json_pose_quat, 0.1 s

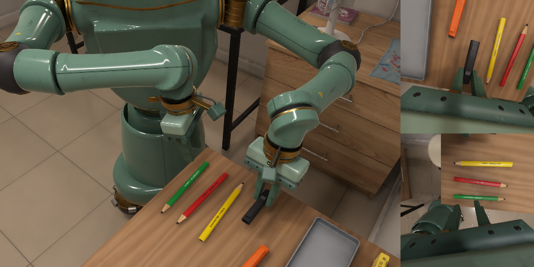R 517 80 96, 7 16 -98, 90 -44 -1, 32. L 625 221 50, 13 -13 -98, -71 -71 0, 18. Camera 1010 38 644, -70 8 -71, 11 99 1
{"right": {"position": [0.517, 0.080, 0.096], "rotation": [0.049, -0.846, -0.526, -0.073], "gripper": 0.032}, "left": {"position": [0.625, 0.221, 0.050], "rotation": [0.034, 0.920, -0.381, 0.086], "gripper": 0.018}}

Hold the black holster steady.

{"right": {"position": [0.521, 0.092, 0.089], "rotation": [0.035, -0.928, -0.361, -0.081]}, "left": {"position": [0.600, 0.268, 0.055], "rotation": [0.044, 0.866, -0.492, 0.080], "gripper": 0.008}}
